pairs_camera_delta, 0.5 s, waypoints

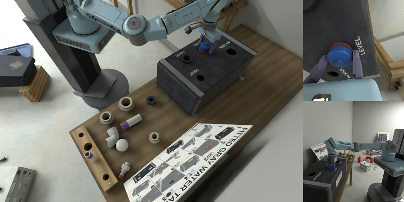R 250 -291 801, 0 52 85, -48 -75 45, 65. Camera 729, -1 -51 -86

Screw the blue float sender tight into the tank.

position x=-10 y=+12 z=-7 rotation rx=+0.3 ry=-16.3 rz=-27.5
